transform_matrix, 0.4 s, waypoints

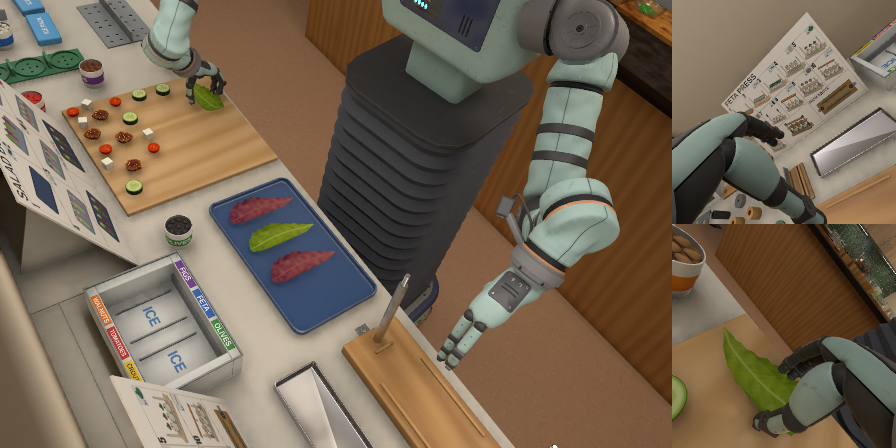R 285 -409 24, 0 0 -100, -100 8 0, 45, tips 13 8 105, 18 65 105, 3 66 105. L 506 402 286, 0 0 -100, -100 0 0, 81, tips 13 10 103, 18 -89 104, 3 -90 105. Base. Camera 963 445 908, -55 -34 -76, -68 71 17
right matrix: -0.076 -0.997 0.000 0.285 -0.997 0.076 -0.003 -0.409 0.003 0.000 -1.000 0.024; gripper: 0.045; thumb: 0.013 0.008 0.105; index: 0.018 0.065 0.105; middle: 0.003 0.066 0.105
left matrix: 0.000 -1.000 -0.003 0.506 -1.000 0.000 0.000 0.402 0.000 0.003 -1.000 0.286; gripper: 0.081; thumb: 0.013 0.010 0.103; index: 0.018 -0.089 0.104; middle: 0.003 -0.090 0.105
base: 0.000 0.000 0.000

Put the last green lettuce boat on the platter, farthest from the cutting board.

right matrix: -0.093 -0.996 0.000 0.287 -0.996 0.093 -0.002 -0.404 0.002 0.000 -1.000 0.053; gripper: 0.030; thumb: 0.014 0.014 0.105; index: 0.018 0.062 0.105
left matrix: 0.000 -1.000 -0.003 0.506 -1.000 0.000 0.000 0.401 0.000 0.003 -1.000 0.286
